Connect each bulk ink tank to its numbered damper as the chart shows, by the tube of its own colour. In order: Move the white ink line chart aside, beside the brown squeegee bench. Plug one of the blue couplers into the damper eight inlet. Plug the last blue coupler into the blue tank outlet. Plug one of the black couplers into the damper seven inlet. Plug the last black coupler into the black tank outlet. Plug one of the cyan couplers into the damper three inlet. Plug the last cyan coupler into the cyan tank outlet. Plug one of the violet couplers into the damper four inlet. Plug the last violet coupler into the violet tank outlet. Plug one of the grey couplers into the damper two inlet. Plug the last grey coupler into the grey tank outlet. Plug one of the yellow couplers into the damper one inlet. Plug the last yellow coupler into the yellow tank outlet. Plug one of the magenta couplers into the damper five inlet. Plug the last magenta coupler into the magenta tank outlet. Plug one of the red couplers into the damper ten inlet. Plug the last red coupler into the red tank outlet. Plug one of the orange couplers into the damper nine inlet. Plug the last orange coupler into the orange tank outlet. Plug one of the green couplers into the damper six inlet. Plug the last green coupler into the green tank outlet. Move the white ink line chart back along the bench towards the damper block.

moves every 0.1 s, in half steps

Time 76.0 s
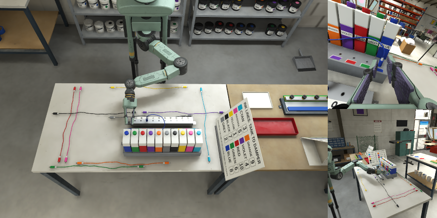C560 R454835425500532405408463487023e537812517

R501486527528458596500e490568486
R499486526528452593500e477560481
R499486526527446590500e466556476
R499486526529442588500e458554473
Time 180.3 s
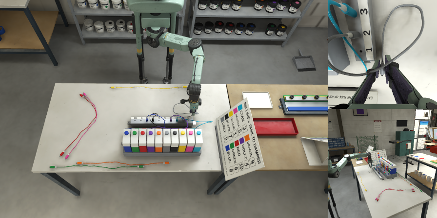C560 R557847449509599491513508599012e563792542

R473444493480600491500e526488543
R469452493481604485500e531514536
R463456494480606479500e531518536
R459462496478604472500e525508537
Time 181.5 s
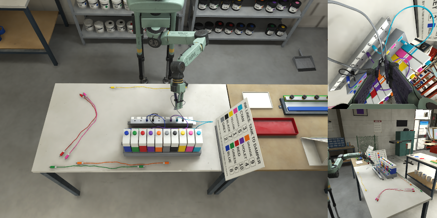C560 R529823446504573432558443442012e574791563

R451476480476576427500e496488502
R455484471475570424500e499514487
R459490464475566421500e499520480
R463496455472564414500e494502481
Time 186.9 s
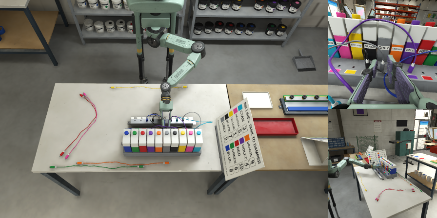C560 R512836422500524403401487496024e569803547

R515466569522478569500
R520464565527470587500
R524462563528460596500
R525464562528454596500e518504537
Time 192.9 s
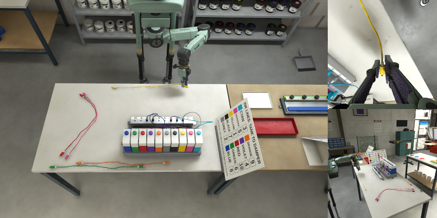C560 R545843503507594467565520573012e585808598

R504468456460592460500e504556537
R505472455458590451500e502562538
R504478452457584446500e500558534
R504482449456580437500
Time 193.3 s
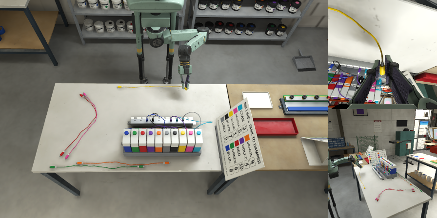C560 R546837493505577436599503511012e585820606

R505482447456572430500e493556527
R505482447455564425500e492548529
R506486450456556420500e490544525
R506486450455550415500e492544526
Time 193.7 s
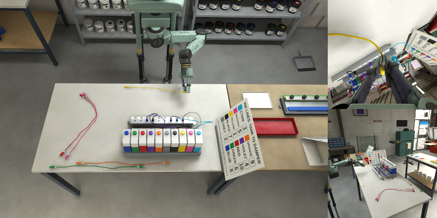C560 R547833481503550413580447472012e584831611

R506486450455542410500
R506488450458534410500
R504490449463528406500
R504492449471522402500
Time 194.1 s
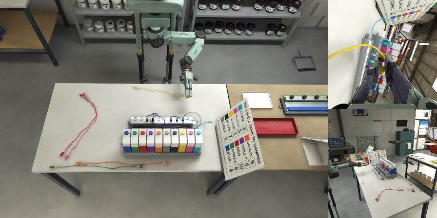C560 R549829470501519402519404481012e582837612

R505494447481518399500
R503496446492514397500
R503500446497512396500
R505502447500510395500
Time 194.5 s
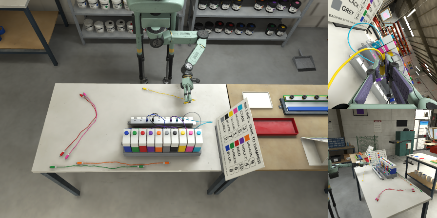C560 R549828459499510401445417492012e585826603

R506506446499510397500
R503512446499510400500
R503522443501510408500
R503532443502506428500
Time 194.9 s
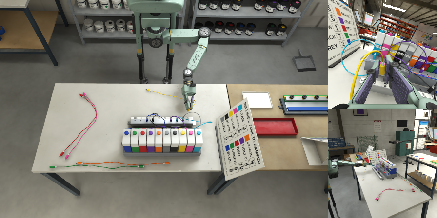C560 R550831447499510401403477498012e585810590

R502538448499504453500
R501536460500502476500
R502526477
R500510493501500498500
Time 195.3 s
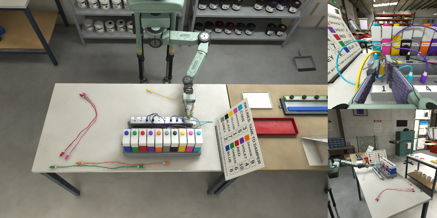C560 R551838438500510401400500500012e584811581

R500502500500500500500
R500500500
hold
hold
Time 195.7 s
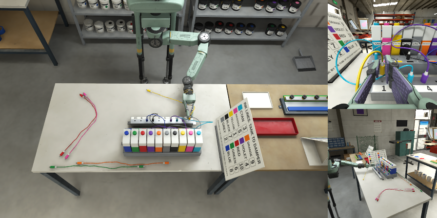C560 R551838438500510401400500500012e584812581

R499510502
R499522502
R499524502
R500518500
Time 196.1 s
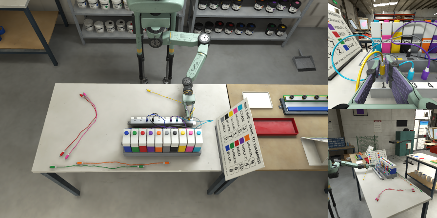C560 R550842438500510401400500500012e584815581

R500516500
R500516500
R500522500503500500500
R500532500507500500500
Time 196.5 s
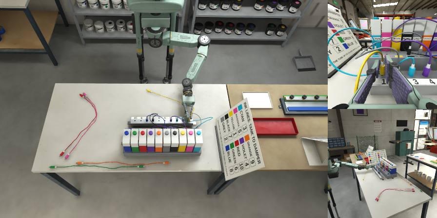C560 R550844438500510400400500500012e584818580

R500542500509500501500
R501552498513500502500
R501550498
R501542498
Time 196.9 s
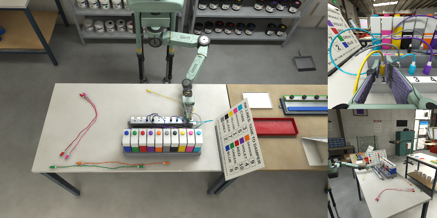C560 R550846438500511401400501500012e584819580

R502526501508500503500
R502510501503500502500
R500500503502500501500
R500494503
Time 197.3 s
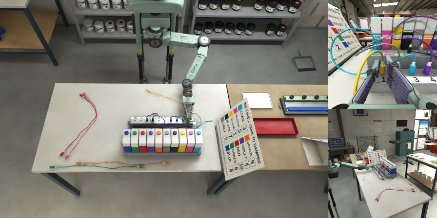C560 R550846438500510401400500500012e584820581

R500492503
hold
R500492503498500499500
hold
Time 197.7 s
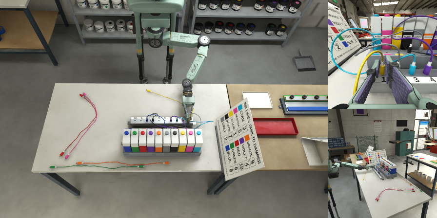C560 R550846438500511401400499500012e584818581

hold
R499498502500500500500
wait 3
R500500500
hold
hold
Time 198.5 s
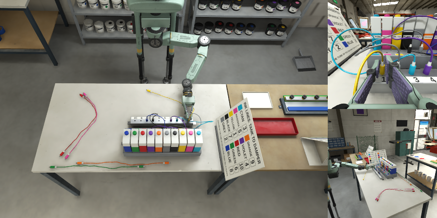C560 R550846438500511401400500500012e584819580

hold
R500500500500500500512
hold
hold
R500500500
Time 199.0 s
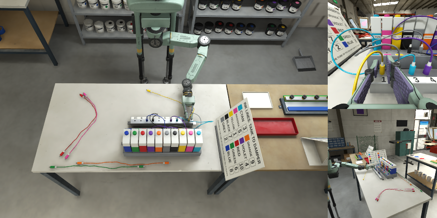C560 R550846438500511401400500500022e584819580

hold
Re503518507
Re502544511
Re499562509
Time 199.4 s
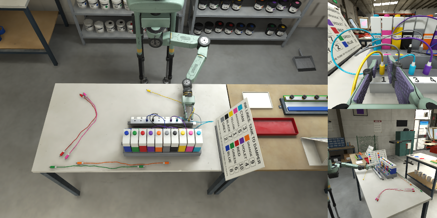C560 R550846438500511401400500500024e584823581

Re498564510
Re496560512
Re493562510
R499498504e492558511
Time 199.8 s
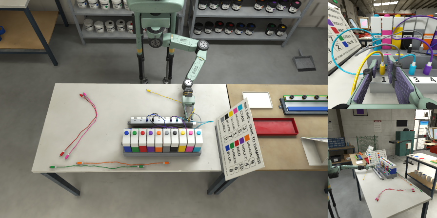C560 R551846438500511401400500500024e584836583

R498494520502500501500e497532522
R493486541507500505500e508482537
R481476565519498515500e517420546
R465472578533496526500e516364540
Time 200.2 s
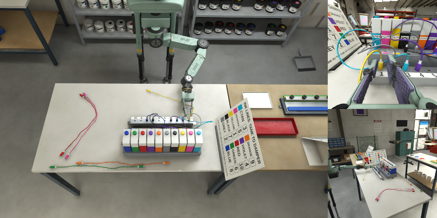C560 R549843447500517401400494499024e585833590

R444468576546492535500e502322521
R430466568553488539500
R418470565559482541500e465322483
R410476566562478541500e471394465
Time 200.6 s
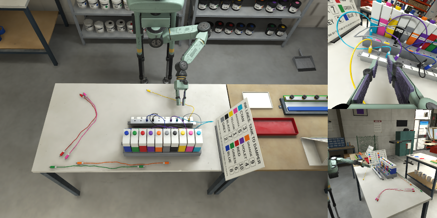C560 R535836462499551414406470484024e582796592

R402482570564474537500e482458441
R404490572562472534500e486488422
R401494572563468532500e480490406
R400494574565464529500e470484396
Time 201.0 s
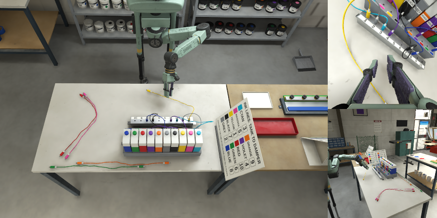C560 R514834478496583445423462449024e578791577

R405496573564462523500e462488393
R404496574563458518500e456496389
R411506567560460512500e454506395
R423516558553466508500
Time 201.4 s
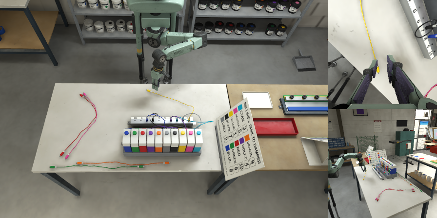C560 R495833493493599485446484417024e570789556

R447522541538476505500
R470522523522486500500
R486516510510492500500
hold
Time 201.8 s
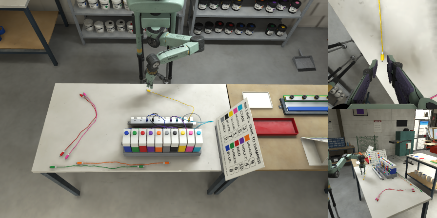C560 R487838499493600503457500410024e565789548

hold
hold
R500522500
R500546500
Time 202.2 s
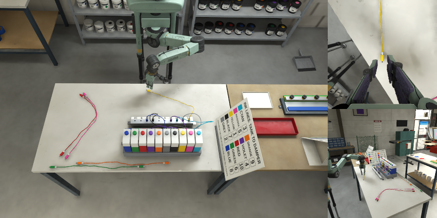C560 R487841499493600503458500409024e566790547

R500564500e508526496
R498570499e508526496
R500560500e505522496
R499548502e505522496
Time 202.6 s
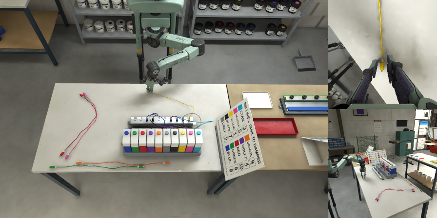C560 R487855499492600504458500409024e567796546

R500530500e504514498
R500518500e501508498
Re500502500
hold
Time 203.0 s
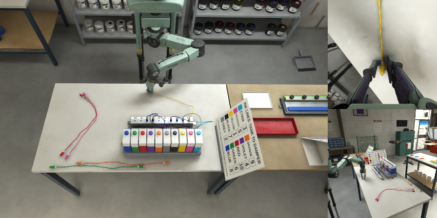C560 R487858499492600503458500409024e567798546

R500502500
hold
R500502500502500501476
hold
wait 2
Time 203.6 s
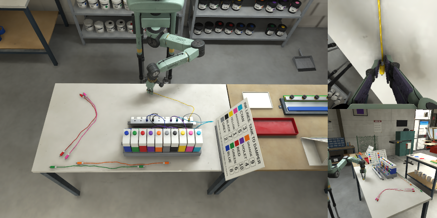C560 R486858499492600504457500409013e567798546

hold
hold
hold
hold
